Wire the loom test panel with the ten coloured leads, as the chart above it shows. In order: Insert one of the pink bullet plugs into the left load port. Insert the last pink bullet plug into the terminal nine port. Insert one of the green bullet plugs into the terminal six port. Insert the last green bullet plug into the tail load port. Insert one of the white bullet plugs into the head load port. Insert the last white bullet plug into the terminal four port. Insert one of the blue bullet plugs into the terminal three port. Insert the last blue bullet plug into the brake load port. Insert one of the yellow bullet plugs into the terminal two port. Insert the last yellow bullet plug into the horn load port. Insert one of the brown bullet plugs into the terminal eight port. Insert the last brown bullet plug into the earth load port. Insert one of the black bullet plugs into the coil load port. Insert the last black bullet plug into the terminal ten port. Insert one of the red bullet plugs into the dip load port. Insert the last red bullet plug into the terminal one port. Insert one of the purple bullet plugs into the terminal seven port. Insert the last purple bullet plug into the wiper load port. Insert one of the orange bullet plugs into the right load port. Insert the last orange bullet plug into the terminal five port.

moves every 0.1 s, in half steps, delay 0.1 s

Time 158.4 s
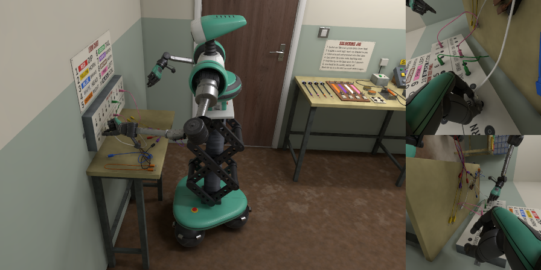C531 R421699727431570482527501404011t515528625i515565626m507544574r490540566l478539559e524674777 L383711592408539504495500400000t518463624i516443625m507455562r490457556l478458551e500671536

Lt499474488
hold
hold
hold
hold
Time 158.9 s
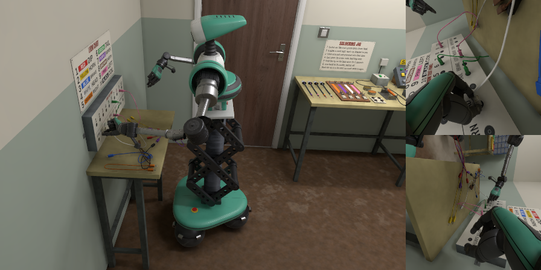C531 R421699727431570482527501404011t515528625i515565626m507544574r490540566l478539559e524674777 L383711592408539504495500400000t517464624i516443625m507455562r490457556l478458551e500671536

hold
hold
hold
hold
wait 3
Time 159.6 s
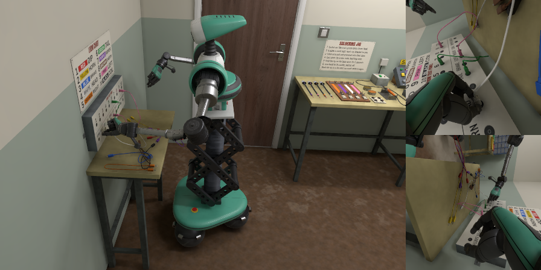C531 R421699727431570482527501404011t515528625i515565626m507544574r490540566l478539559e524674777 L383711592408539504495500400000t517464624i516443625m507455562r490457556l478458551e500671537

Lt499474489
hold
hold
L497500497t500478491i505524489
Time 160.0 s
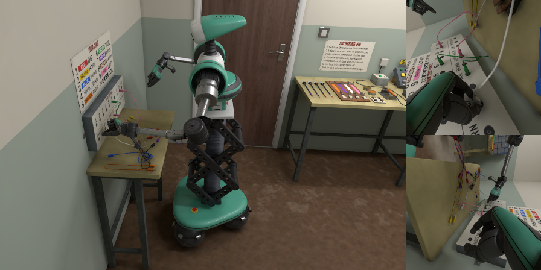C531 R421699727431570482527501404011t515528625i515565626m507544574r490540566l478539559e524674777 L383711592408539504495500400000t516464624i516443625m507455562r490457556l478458551e500671537

L501500498t500490497i502510496
Lt501500500i500499500
L503500497t500501500
L516502498501500503500t500502500i500499500
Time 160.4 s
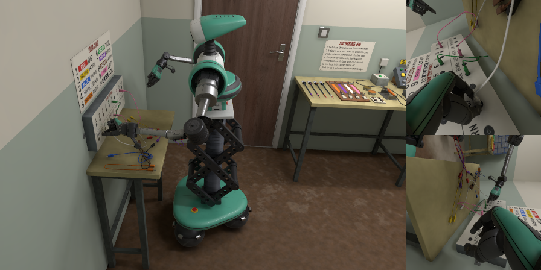C531 R420699727431570482526501404011t515528625i515565626m507544574r490540566l478539559e524674777 L383711591408539504496500400002t516465624i516441625m507455562r490457556l478458551e501671536

L530508501500498504500t500502500i500499500
L538510502502498507500t500504500i500497500m500500501
L536508501502498507500t500504500i499495500m500500502r500500503l500501501
L523506500i499496500m500501507r500501504l501502505
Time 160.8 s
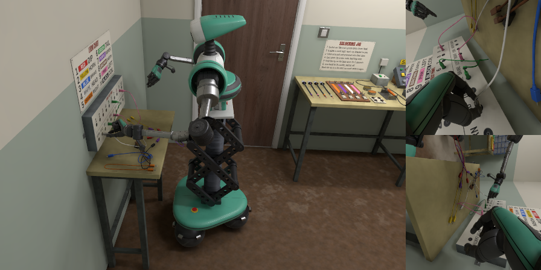C531 R420699727431570482527501404011t515528625i515565626m507544574r490540566l478539559e524674777 L389713591406535503497501400006t516468624i516439625m507455563r490457556l478459551e506672536

L508502501499500502500t499502500m500501505r500502507l500501504
Lm500501507l501501506
Lm500500505r500500503
Lm500500505r500500502l501501504
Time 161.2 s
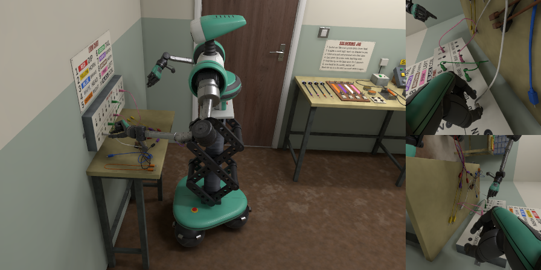C531 R420699727431570482527501404011t515528625i515565626m507544574r490540566l478539559e524674777 L391713591406534503497500400009t515471624i515435625m507457570r490459563l478460556e510673536

L496500499r500500502l500500502
L493500497t500498500i500503500r500501502
Lt500496500i501505500m499500501
L498500499i501505500
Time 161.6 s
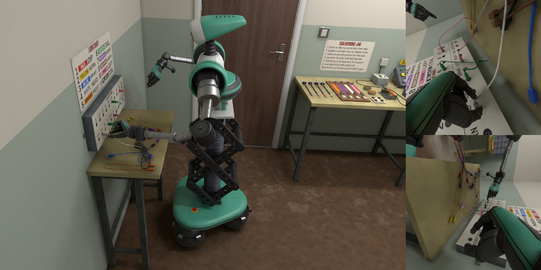C531 R420699727431570482527501404011t515528625i515565626m507544574r490540566l478539559e524674777 L390713591406534503497500400008t515470624i515437626m507457573r490459565l478461559e509674537

L500500500t500496500i501505500
Lt500497500i500505500
Lt500497500i500505500
Lt500497500i500505500
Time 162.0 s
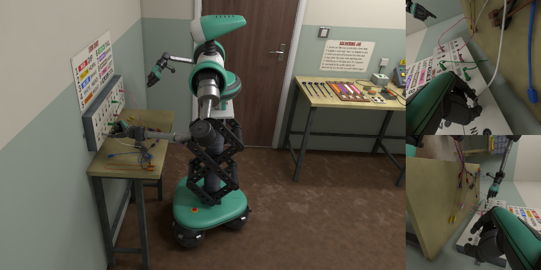C531 R420699727431570482527501404011t515528625i515565626m507544574r490540566l478539559e524674777 L390714591406534503497500400001t515465624i516443626m506457574r490460566l478461559e509674537

Lt500496500i501506499
Lt500496500i501502500
Lt500496500
Lt500494498i501508497m500500499
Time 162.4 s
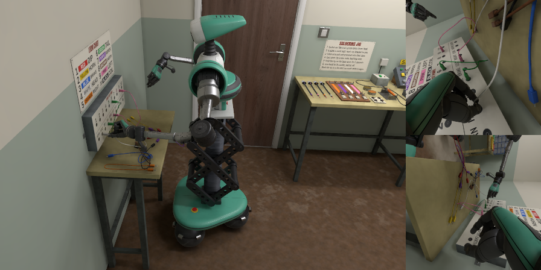C531 R420699727431570482527501404011t515528625i515565626m507544574r490540566l478539559e524674777 L390714591406534503497500400000t515462624i517445626m506457574r490460566l478461559e509674537

Lt501487495i502517494m501500497r500500497l501500497
Lt502482493i504522491
Lm500500497r500500497
Lt501490496i502512495m500500497r500500497l501499498
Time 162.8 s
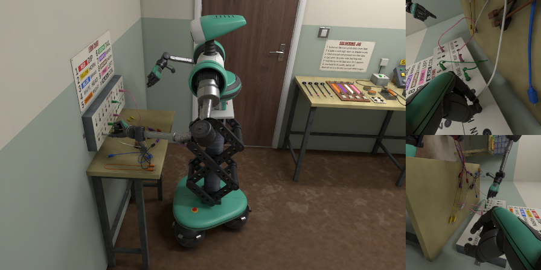C531 R420699727431570482527501404011t515528625i515565626m507544574r490540566l478539559e524674777 L390714591406534503497500400000t515460624i517449625m507457571r490460563l479461557e509674537

Li502511496m500500497l501499498
Lm500500497r500500497l500499498
Lt501490497m500500497r500499497l500500498
hold
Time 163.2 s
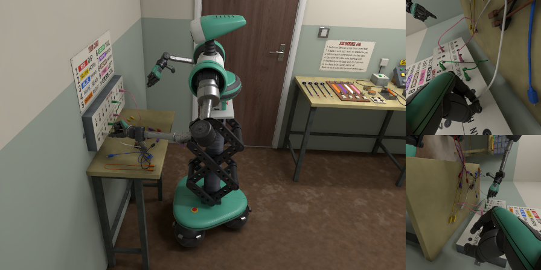C531 R420699727431570482527501404011t515528625i515565626m507544574r490540566l478539559e524674777 L390714591406534503497500400000t516459623i517450625m506456568r490460560l479460554e509674537

Li502511495m500500498l500500498
Lt500496498i501506497m500500501r500500501l500500501
Lt499505500i499495500m500500505r500500503l500500503
Lt499512501i498487500m500501507r500501504l500501503
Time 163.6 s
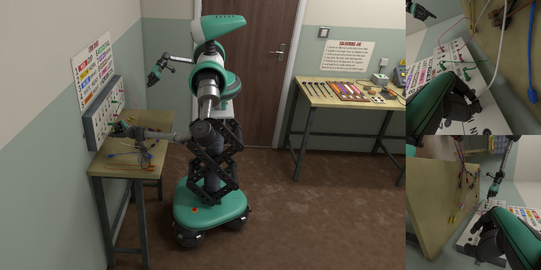C531 R420699727431570482527501404011t515528625i515565626m507544574r490540566l478539559e524674777 L390714591406534503497500400000t516459623i517449625m506456566r490459559l478460553e509674537

Lt499513501i498485500m500500506
Lt500509501i499486500m500500503r500500502l500500502
Lt500503500i499494500m500499502r500500502
Li500499500r500500502
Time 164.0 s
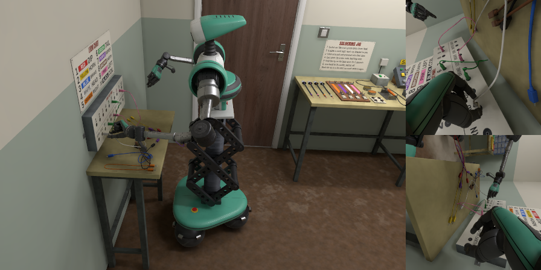C531 R420699727431570482527501404011t515528625i515565626m507544574r490540566l478539559e524674777 L390713591406534503497500400011t515471624i515434625m506457573r490460563l478460557e509674537

Lr500500502l500500502
Li500502500r500500502
hold
L504500500l501500501
L506500500l501501501
hold
